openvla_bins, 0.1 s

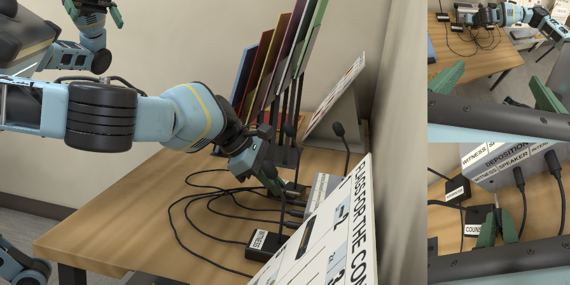R 138 95 932, 66 71 25, -32 57 -75, 12. L -297 -315 1102, 43 73 -52, -78 2 -62, 110. Camera 434, 6 -94 -33

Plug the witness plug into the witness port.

130 128 128 128 128 128 15 128 128 128 128 128 128 255
